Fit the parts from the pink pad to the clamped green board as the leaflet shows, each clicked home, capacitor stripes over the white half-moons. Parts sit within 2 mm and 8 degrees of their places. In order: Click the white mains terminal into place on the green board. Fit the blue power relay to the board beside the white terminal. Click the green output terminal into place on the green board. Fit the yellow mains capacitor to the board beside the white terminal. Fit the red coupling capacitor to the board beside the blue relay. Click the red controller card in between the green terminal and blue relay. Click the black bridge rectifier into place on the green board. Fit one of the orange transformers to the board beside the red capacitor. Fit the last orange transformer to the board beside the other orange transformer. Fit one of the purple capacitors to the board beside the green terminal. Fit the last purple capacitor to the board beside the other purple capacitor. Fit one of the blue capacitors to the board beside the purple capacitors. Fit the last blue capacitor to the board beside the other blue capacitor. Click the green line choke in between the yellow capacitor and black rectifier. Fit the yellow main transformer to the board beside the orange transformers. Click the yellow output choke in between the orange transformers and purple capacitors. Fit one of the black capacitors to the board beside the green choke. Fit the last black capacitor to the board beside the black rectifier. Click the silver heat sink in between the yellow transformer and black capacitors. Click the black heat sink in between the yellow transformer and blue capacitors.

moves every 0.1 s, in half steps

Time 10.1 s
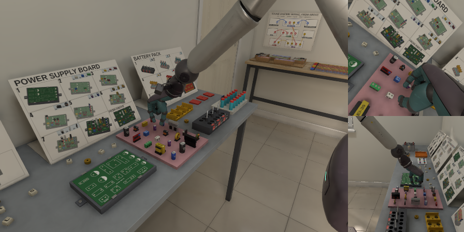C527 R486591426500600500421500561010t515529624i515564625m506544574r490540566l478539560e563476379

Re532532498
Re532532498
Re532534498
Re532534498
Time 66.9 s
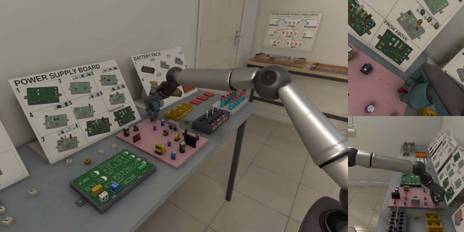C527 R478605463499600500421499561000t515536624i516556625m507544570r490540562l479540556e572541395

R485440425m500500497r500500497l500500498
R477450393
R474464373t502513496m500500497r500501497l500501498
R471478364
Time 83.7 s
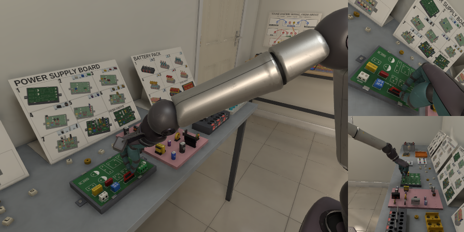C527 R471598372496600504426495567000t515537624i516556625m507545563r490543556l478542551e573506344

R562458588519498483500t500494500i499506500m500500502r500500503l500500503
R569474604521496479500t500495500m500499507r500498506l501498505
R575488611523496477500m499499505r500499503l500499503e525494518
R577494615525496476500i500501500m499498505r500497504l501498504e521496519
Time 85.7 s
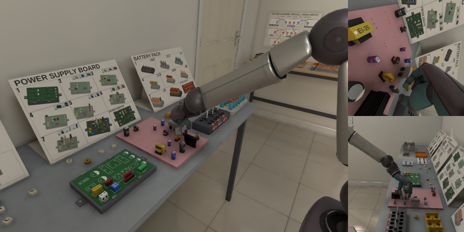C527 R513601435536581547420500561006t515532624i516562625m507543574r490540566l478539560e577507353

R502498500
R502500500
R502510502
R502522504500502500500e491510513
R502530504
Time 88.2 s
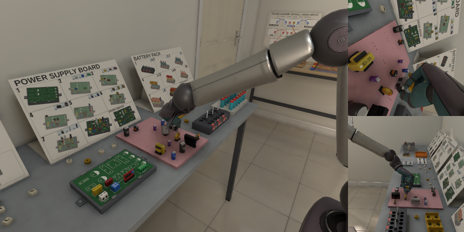C527 R502595426536581547421499561000t515539624i516555626m507544566r490540558l479539553e576507351

R392494401m500500497r500501498l500501498
R391496397502502502500
R391498397e435530488
R391498397m500501498r500501499l500501499
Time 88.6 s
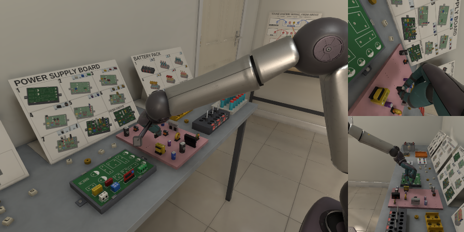C527 R484594410535581547422498562000t515539624i516555626m507544564r490541557l478540552e567510349

R391498399
R389500397500500502500
R391500397t502513495r499502499l500501500
R391500397502500502500
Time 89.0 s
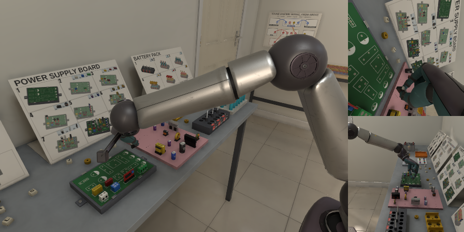C527 R466595393535581547422498562000t515539624i516555626m507545563r490543556l478542551e555517346

R391498399502500502500
R391498399
R391500399e413586461
R394510400500500502500
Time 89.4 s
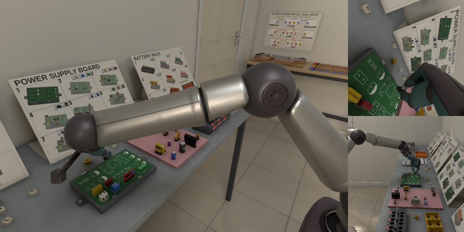C527 R448595377535581548422497562000t515539624i516555626m507545563r490543556l478542551e542528340

R400520406
R425536429502500502500
R453544451
R478536475
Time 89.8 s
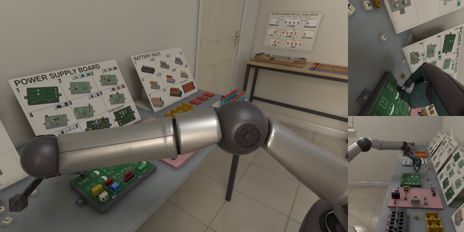C527 R437600366535581548422496562000t515539624i516555626m507545563r490543556l478542551e531543333

R491520491500500502500
R498506496
hold
hold
hold
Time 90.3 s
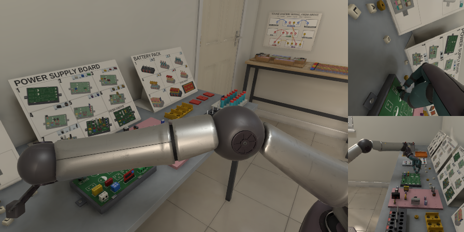C527 R436602365534581548422496562000t515539624i516555626m507545563r490543556l478542551e529545332

R504502498504498506500
R506504494509498509500
R508502494509498509500
hold
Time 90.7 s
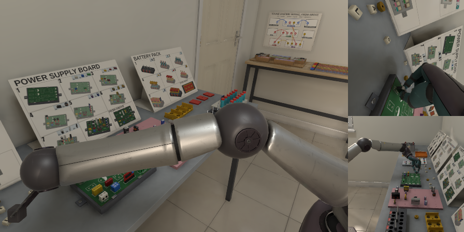C527 R436603365531580551422491561000t515539624i516555626m507545563r490543556l478542551e530543331

hold
hold
hold
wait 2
R502500502502502500500
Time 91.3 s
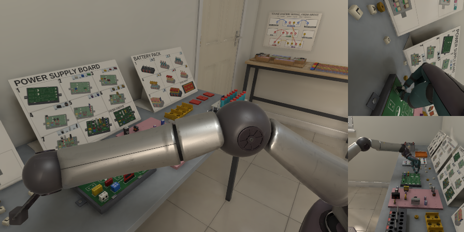C527 R436603364530580552422490561000t515539624i516555626m507545563r490543556l478542551e531542331

R502502504
hold
R504502502
R504504500
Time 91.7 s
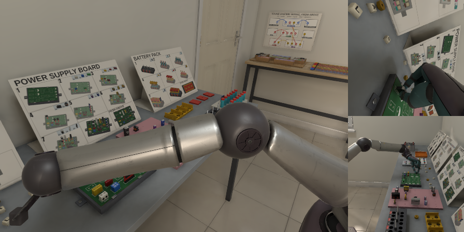C527 R436603365530580552422489562000t515539624i516555626m507545563r490543556l478542551e530543330

hold
hold
hold
hold
R502500500t504519492i504479491m500500501r500500501
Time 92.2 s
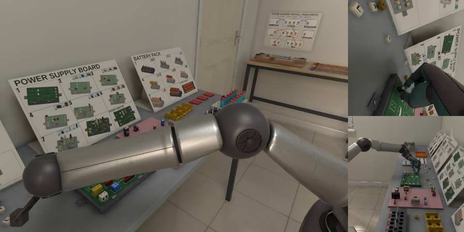C527 R436604365530580552422489562000t515539624i516555626m507545563r490543556l478542551e530543330

R504504500t504526488i505473486
R504508500t504526488
R504512500500502500500i505472486m500500499r500500499
R504514500
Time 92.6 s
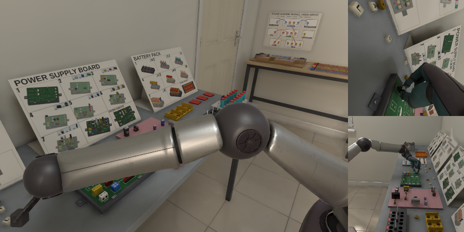C527 R436604365530580552422489562000t515540624i517555626m507545563r490543556l478542551e530543330

R504516500t505526488
R506516500498502500500
hold
hold
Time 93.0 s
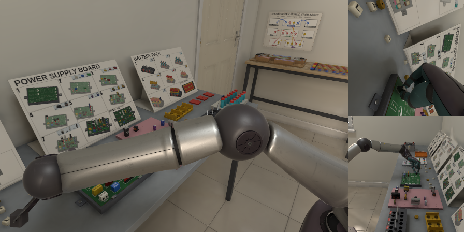C527 R436604365530580552423488563000t514540623i517555626m507545563r490543556l478542551e530544330

hold
R504518498
hold
hold
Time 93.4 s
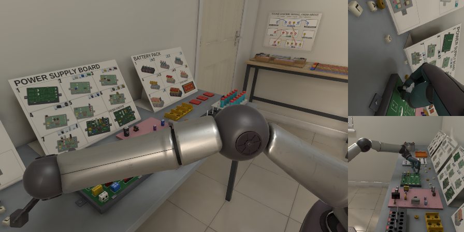C527 R436605365530580552423488563000t514540623i517556626m507545563r490543556l478542551e530544330

hold
R504508500t505519492i503478490
R502496500t502507498i501492497
R502480504t500499500i499501500
R507464516496498500500i499501500
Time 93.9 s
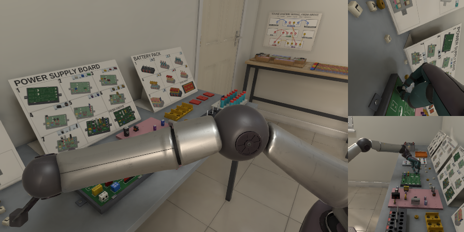C527 R436604365531580551423489563000t514539624i517557626m507545563r490543556l478542551e530544330

R519452549490498505500t500498500i500502500
R531450584483498511500t499497500i499505500m500500501r500500501
R541462614477498513500t500488500i499512500m500500502r500499502l500500503e555432585
R546474627475498516500m500499507r500498506l501498505e562438594
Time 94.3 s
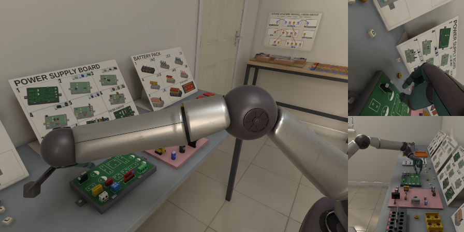C527 R439598375527585546423491563005t514533624i516563626m507545564r490543557l478542552e536536338

R548484633473496516500t501492500i499506499m500499504r500499503l501498506
R551488635471496516500m499499507r500499506l500499503
R551492637471496516500m500500503r500499505l500500502
R551494637471496516500m500500502r500498503l500500502
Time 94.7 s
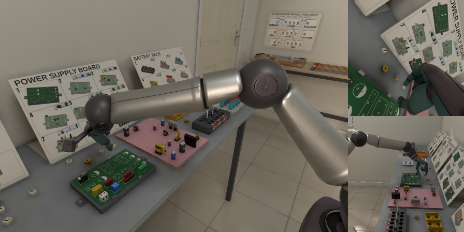C527 R446596396519593533422494563016t515525624i515569625m506543571r490541564l478540557e546528353

R551494637473496518500m500500502r500500502
R551496639473496518500r500500501
R551496639473498518500m500500502l501499501
R551498639471498518500m500501502
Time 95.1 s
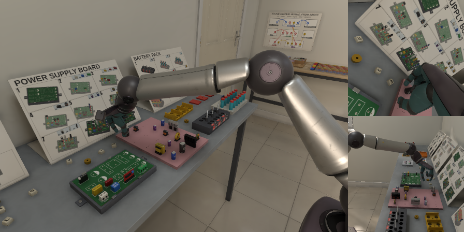C527 R453596417511598518421497562016t515525624i515569625m506543573r490540566l478540559e555527367

R549502637473498516500e551544605
R548508631473496516500
R539516608479498513500
R531522580485498511500
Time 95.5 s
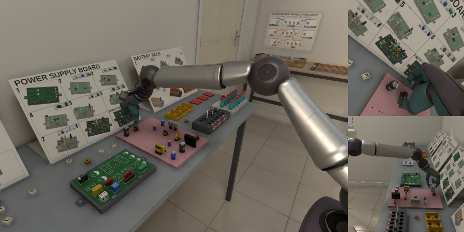C527 R460598437503600504421500561016t515525624i515569625m506544574r490540566l479539559e562534383

R519518545
hold
hold
hold
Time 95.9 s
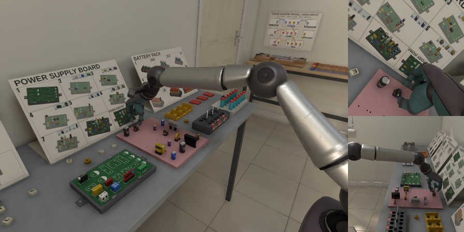C527 R462600443500600500420500560016t515525624i515569625m506544574r490540566l479539559e564537387

hold
hold
hold
hold
R500500498
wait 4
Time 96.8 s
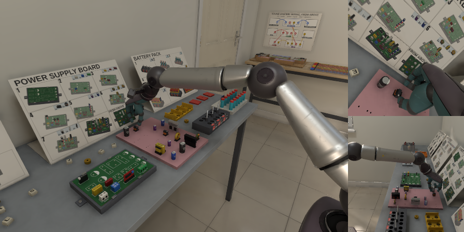C527 R462601443500600500420500561016t515525624i515569625m506544574r490540566l479539559e564537387

R502508498
R504520498500502500500
R504528498
R502530498
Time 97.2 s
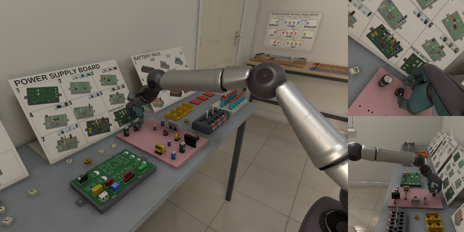C527 R462604443500600500421500561016t515525624i515569625m506544574r490540566l479539559e564538387

R502520498
hold
hold
Rt500504500i500496500
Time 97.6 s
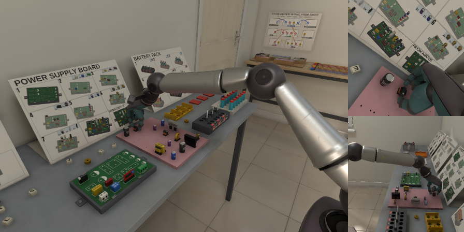C527 R462606442500600500421500561016t515525624i515569625m506544574r490540566l479539559e563538387

R502500500
Rt500504500i500496500
Rt500503500i500496500
Rt500503500i500496500
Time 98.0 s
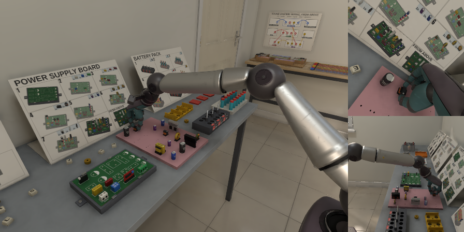C527 R462606442500600500421500561009t515530624i515564625m506544574r490540566l479539559e563538387

Rt500503500i500496500
Rt500501500i500499500
Rt501505498i501494498m500500499r500500499l500500499
Rt501510497i502490497m500500497r500500497l500500497
Rt501512496i502488496l501500497
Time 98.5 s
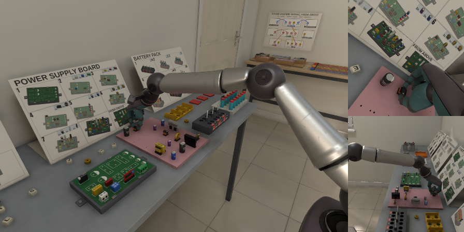C527 R462606442500600500421500561007t515531624i516562625m507544572r490540564l479539557e563538387

R502494498t501512497m500500497r500500497
R502476498m500500497r500500497l501501498
R501454490m500500497l501500498
R501438460m500500497r500500497l500500498
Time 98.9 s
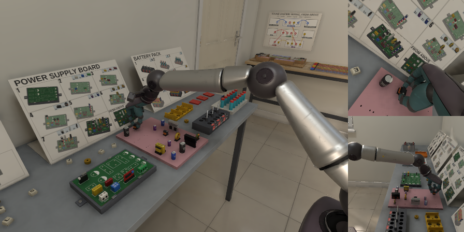C527 R462602442500600500421500561006t515532624i516562625m507544569r490540561l479540555e563537387

R499432422
R499448386500502500500m500500497r500501497l500500498
R498466366
R499484354m500500497r500501498l500501498
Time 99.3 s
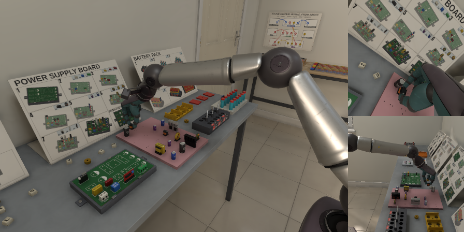C527 R461595425500600501421499562006t515532624i516562625m507544565r490540558l479540553e566527379

R499494350500502502500e509440427
R500498348e507446427
R498498348500502502500m500501498r499501499l500501499e505452428
R498498348
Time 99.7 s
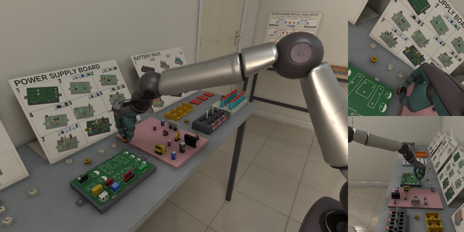C527 R460594401499600501422498563007t515532624i516562625m507545563r490541557l478541551e567517367

R498500348500502500500
R499510352500502500500r500502499
R499520362
R501534392
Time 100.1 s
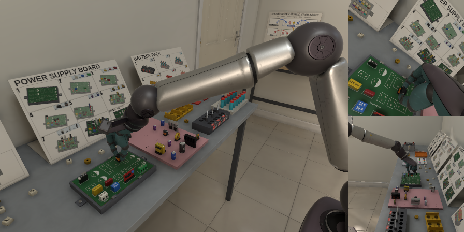C527 R460596378498600501423498563007t515532624i516562625m507545562r490543556l478541551e566512355

R501542428
R504536462
hold
hold
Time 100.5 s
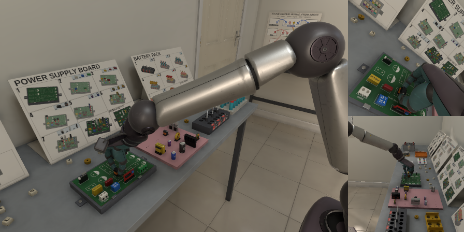C527 R460601371499600501423498563007t515532624i516562625m507545562r490543556l478541551e564512351

hold
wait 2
R500500500500498500500
R500502502498496498500
R500502502
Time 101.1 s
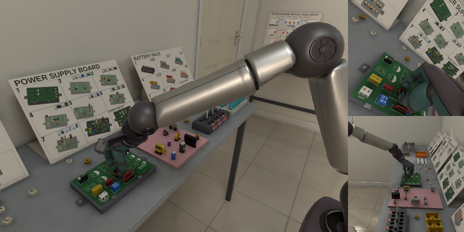C527 R460602371499600501422499563007t515532624i516562625m507545562r490543556l478541551e564512351

hold
R502500500500498500500
R502498500
hold
hold
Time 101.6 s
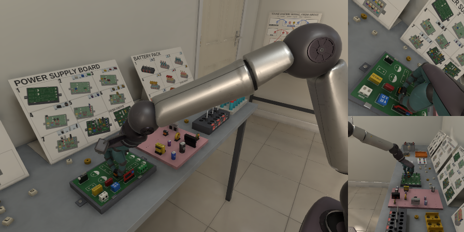C527 R460602371500600500421499562007t515532624i516562625m507545562r490543556l478541551e564513352

hold
hold
hold
R504498502
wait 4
R502500502
R502502502
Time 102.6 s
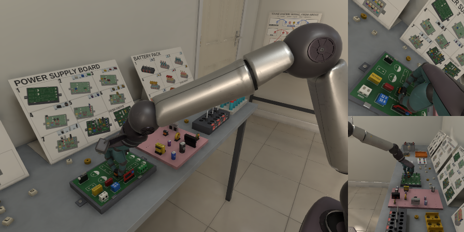C527 R460602371500600500421499562007t515532624i516562625m507545562r490543556l478541551e564513352

hold
R502504502
R502504502
hold
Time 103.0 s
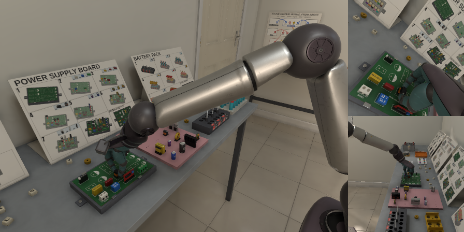C527 R460603371500600500421499562007t515531624i516561625m507545562r490543556l478541551e564513352

hold
hold
R502502500t502519494i503483494m500500501r500500501l500500501
R502506500t503526490i504476490
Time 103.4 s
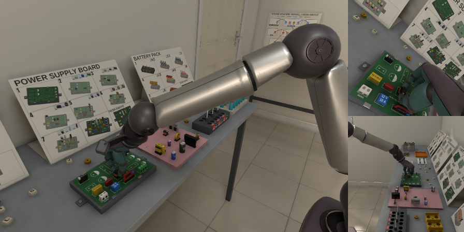C527 R460603371500600500421499562006t515532624i517561625m507545563r490543556l478541551e564513352

R504510500500504500500t503527489i504475489
R504514500500506500500i502475489r500500499l501500500
R504516498500506500500
R504518498t504527489
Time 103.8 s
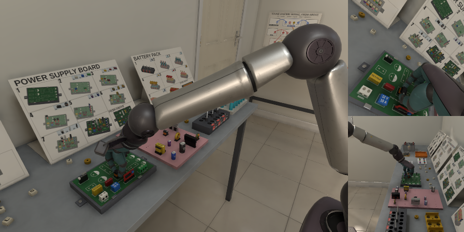C527 R460604371499600501423499564006t515532624i516561625m507545563r490543556l478541551e563513351

R506518500
hold
hold
hold
R504506502t503520493i503481493
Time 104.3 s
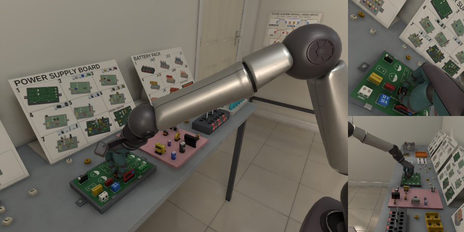C527 R460604371499600501423498564006t515532624i516561625m507545563r490543556l478541551e563513351

R502496504t501507498i501493498
R504480508t500499500i500501500
R511464517
R527456546t500498500i500502500e535488522
